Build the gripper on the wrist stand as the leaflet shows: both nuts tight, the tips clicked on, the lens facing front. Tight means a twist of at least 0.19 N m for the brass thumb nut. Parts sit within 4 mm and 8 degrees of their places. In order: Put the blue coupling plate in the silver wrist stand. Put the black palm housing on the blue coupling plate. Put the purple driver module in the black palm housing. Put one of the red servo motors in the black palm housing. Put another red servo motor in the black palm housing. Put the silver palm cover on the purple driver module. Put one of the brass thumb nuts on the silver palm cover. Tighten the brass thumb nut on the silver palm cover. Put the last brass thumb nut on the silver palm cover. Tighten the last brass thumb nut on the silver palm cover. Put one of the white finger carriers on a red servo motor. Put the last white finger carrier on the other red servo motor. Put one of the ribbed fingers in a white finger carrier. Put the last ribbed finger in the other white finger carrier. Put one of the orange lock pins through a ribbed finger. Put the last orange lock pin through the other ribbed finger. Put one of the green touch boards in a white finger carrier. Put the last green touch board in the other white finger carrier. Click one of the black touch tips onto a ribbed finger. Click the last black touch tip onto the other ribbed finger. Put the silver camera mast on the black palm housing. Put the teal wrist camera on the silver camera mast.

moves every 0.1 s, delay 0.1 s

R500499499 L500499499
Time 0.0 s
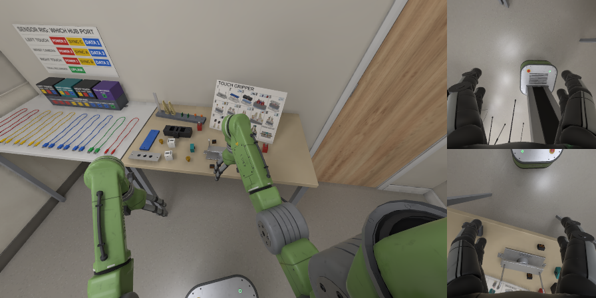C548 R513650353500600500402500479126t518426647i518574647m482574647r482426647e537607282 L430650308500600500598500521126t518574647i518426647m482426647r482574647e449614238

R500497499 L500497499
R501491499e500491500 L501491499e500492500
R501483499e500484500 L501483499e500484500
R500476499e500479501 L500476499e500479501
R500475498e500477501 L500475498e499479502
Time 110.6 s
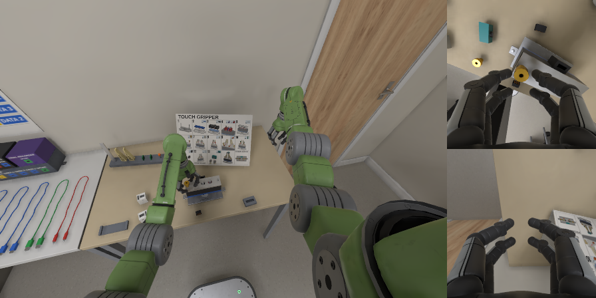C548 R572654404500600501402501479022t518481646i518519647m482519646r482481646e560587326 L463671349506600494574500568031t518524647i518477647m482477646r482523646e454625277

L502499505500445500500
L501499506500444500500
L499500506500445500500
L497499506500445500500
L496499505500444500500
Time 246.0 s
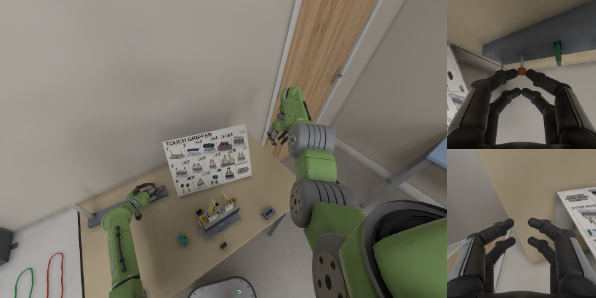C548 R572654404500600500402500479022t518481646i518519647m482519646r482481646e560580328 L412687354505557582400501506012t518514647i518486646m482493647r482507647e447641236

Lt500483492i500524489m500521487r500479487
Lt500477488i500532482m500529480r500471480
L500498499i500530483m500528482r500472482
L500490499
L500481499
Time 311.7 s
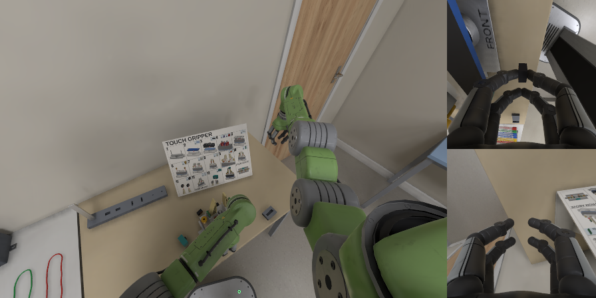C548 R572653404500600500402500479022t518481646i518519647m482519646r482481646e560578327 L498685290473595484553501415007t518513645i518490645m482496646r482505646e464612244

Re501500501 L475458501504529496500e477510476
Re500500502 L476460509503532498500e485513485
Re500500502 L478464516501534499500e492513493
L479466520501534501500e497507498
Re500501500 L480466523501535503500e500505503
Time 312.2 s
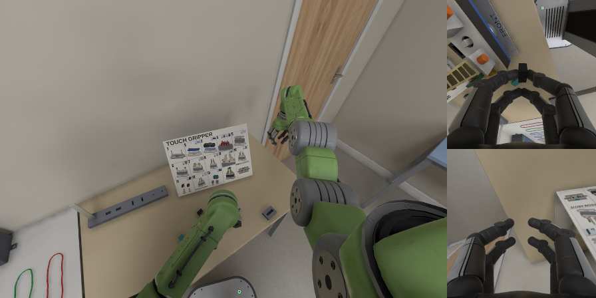C548 R572653404500600500402500479022t518481646i518519647m482519646r482481646e560578328 L486664296477597504499504400007t518513645i518490645m482496646r482505646e454618233

L481466525501536504500
L484466526501535505500
L488466527501534506500
L498465529501533506500e511494521
L509466529501530506500e514490525
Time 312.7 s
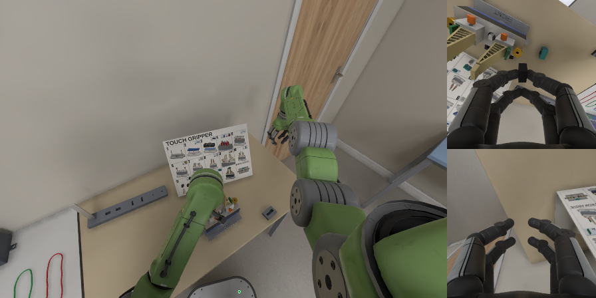C548 R572653404500600500402500479022t518481646i518519647m482519646r482481646e560578328 L479645311479595521438503422007t518513645i518490645m482496646r482505646e456620237

L521472525502521505500
L528481519502512503500
L524491512501506502500
L514500506501504501500
L505503501
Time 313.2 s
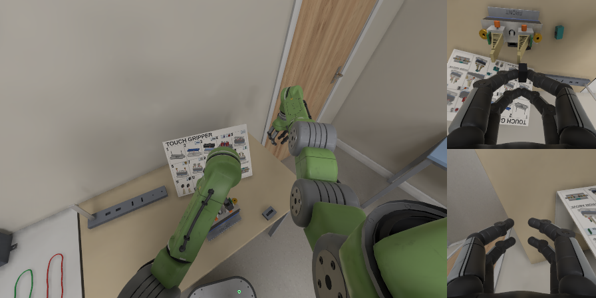C548 R572654404500600500402500479022t518481646i518519647m482519646r482481646e560579328 L489636322479594528418498443007t518513645i518490645m482496646r482505646e464615248

hold
hold
hold
L503502495
L505503492
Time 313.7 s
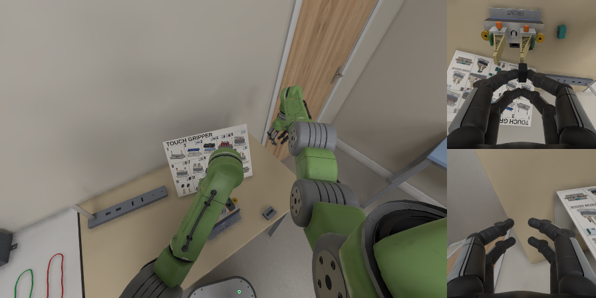C548 R572654404500600500402500479022t518481646i518519647m482519646r482481646e560579328 L491637322479593529417499444007t518513645i518490645m482496646r482505646e465616249

L503503493
L501503496
L499504498
L499503499
Le498497498
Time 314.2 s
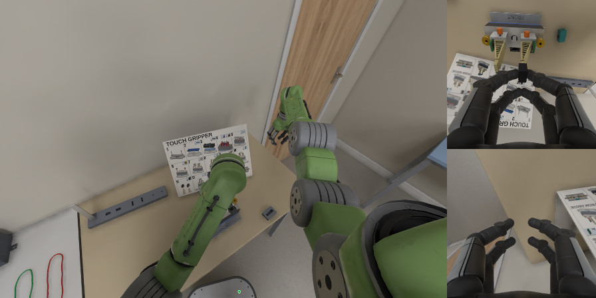C548 R572654404500600500402500479022t518481646i518519647m482519646r482481646e560579328 L492639321479593529417499444007t518513645i518490645m482496646r482505646e465618248

hold
hold
L499500498
L499501498
Re500501501 L499503498e499500499
L499506499500501500500e498502499
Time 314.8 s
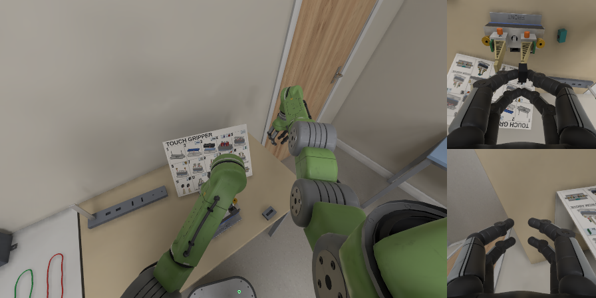C548 R572654404500600500402500479022t518481646i518519647m482519646r482481646e560579328 L492639320480593529417499444007t518513645i518490645m482496646r482505646e464617248

L499509499e498504499
L498510498e498505499
L498510498500501500500e498506498
L499511498e498507498
L499509499e499505499
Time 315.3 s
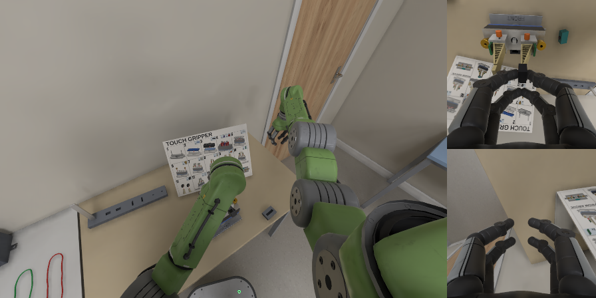C548 R572653404500600500402500479022t518481646i518519647m482519646r482481646e560579328 L492642321480594529416500445007t518512645i518490645m482496646r482505646e463617247

L498507499
L498503499
L498500498
L499500498
hold
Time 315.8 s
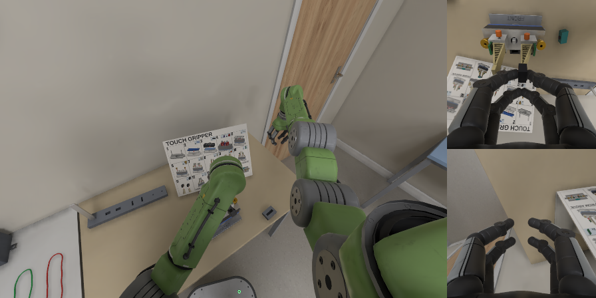C548 R572653404500600500402500479022t518481646i518519647m482519646r482481646e560579328 L492641320480594529416499445007t518513645i518490645m482496646r482505646e463617246

L499500498
hold
Lt500483492i500525487m500527484r500473484
Lt500494498i500509497m500510496r500490496
Lt500501500i500499500m500499500r500501500
Lt500501500
Lt500501499i500499499m500499499r500501499
Lt500502499i500499499m500499499r500502499
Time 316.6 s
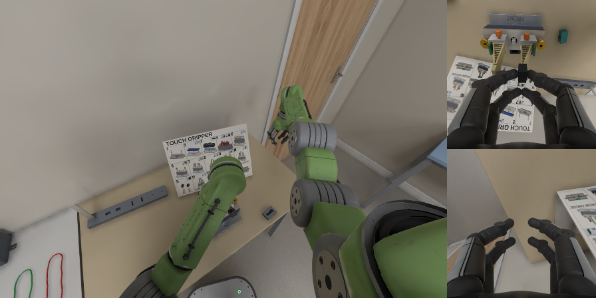C548 R572653404500600500402500479022t518481646i518519647m482519646r482481646e560579328 L492641320480594529416499445011t518515646i518487645m482493647r482507647e463617246

Lt500506500i500495500m500494500r500506500
Lt500508501i500492501m500488500r500512500
Lt500505501i500494501m500489500
Lt500501501i500497501
Lt500498501
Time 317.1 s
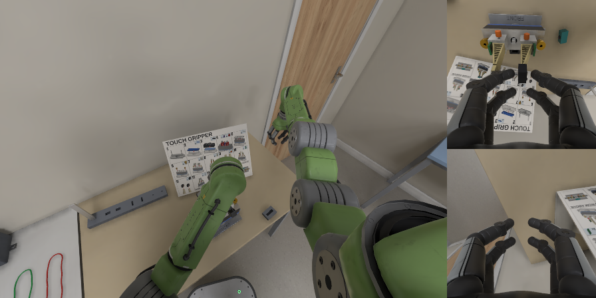C548 R572653404500600500402500479022t518481646i518519647m482519646r482481646e560579328 L492641320480594529416499445026t518522646i518481646m482482646r482518646e463617246

hold
Lm500499500
hold
hold
L497490502499502500500
L493482507497506499500t500503500i500497501m500497501r500503501
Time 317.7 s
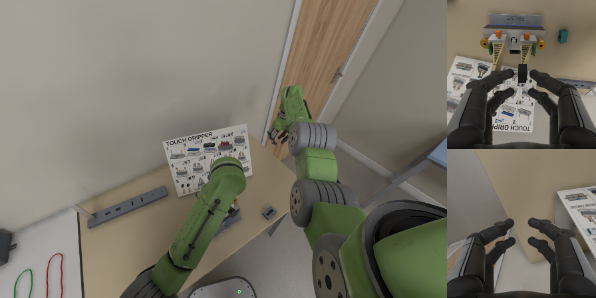C548 R572653404500600500402500479022t518481646i518519647m482519646r482481646e560579328 L492641320480594529416499446024t518520647i518480646m482480646r482520646e463617246

L486488517492515497500t500508500i500492501m500492501r500508501
L479499525488523496500i500492500m500492500r500508500
L477508524488529497500
L479513518490532498500e493501519
L482517509491535499500e492501512
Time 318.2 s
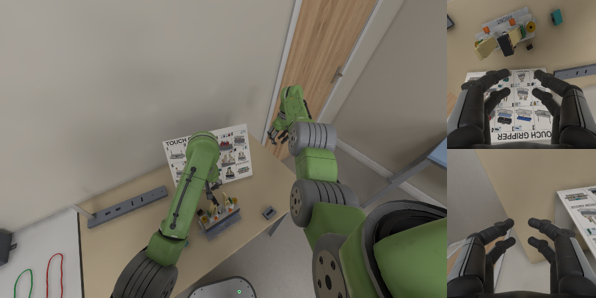C548 R572653404500600500402500479022t518481646i518519647m482519646r482481646e560579328 L484640331493598517402496482040t518528647i518472647m482472647r482528646e462613255

L484519502493537499500e492502506
L485521498494538500500e492505502
L486522495495539500500e493505501
Re500501502 L488523495496539499500e494504499
L490523495496539498500e495507500
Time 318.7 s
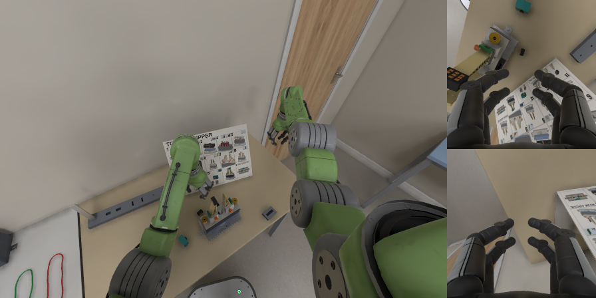C548 R572654404500600500402500479022t518481646i518519647m482519646r482481646e560579328 L476652332502600504414500550040t518528647i518472647m482472647r482528646e458615258

L492524495496539497500
L494524495497538495500e496510503
L496523495498538494500
L497524494498538494500
L500523495499538492500
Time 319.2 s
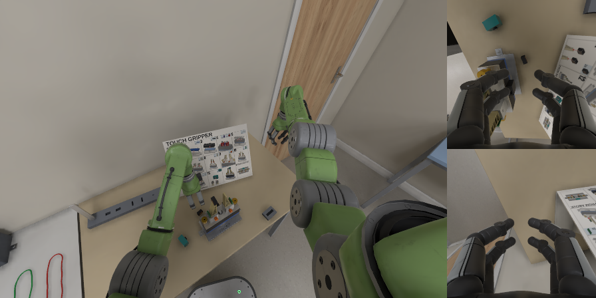C548 R572653404500600500402500479022t518481646i518519647m482519646r482481646e560579327 L473665329510599493469509595040t518528647i518472647m482472647r482528646e456619258

L501523497500537491500
L502523497500537490500
L503524497501536489500
L503525497502535488500
L503524496502533488500
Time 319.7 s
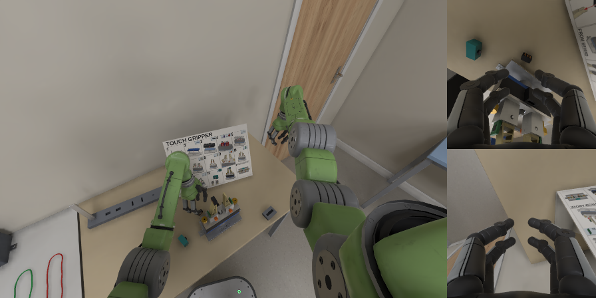C548 R572653404500600500402500479022t518481646i518519647m482519646r482481646e560579327 L475678328520596482539509592040t518528647i518472647m482472647r482528646e455626262

L502522496502526490500
L501519498502517493500
L500511499502508497500
hold
L499499498
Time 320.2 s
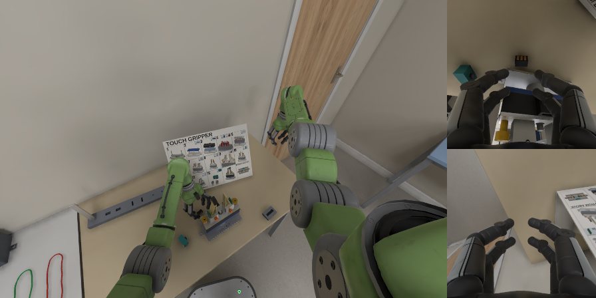C548 R572653404500600500402500479022t518481646i518519647m482519646r482481646e560579327 L476688327525594476569500573040t518528647i518472647m482472647r482528646e454631264

L499499498
L499501498t500497500i500503500m500503500r500498500e500495502
Re500496502 L500509498t500497499i500504499m500504499r500496499e500499501
L501516497t500490497i500514496m500514496r500486496
L501519497t500499500i500501500m500501500r500499500
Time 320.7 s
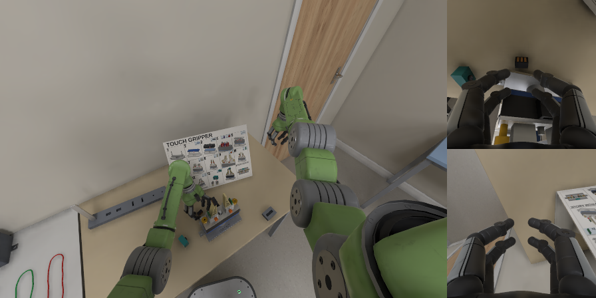C548 R572654404500600500402500479022t518481646i518519647m482519646r482481646e560579328 L476691327525594477568500573034t518525646i518475646m482475646r482525646e454632264

L500517499t500494499i500507499m500507499r500493499
L499512499t500501501i500498502m500498502r500502502
L499506498t500497501i500502501m500502501r500498501
L499502498t500503501i500497501m500502501r500498501
Lm500504501r500497501
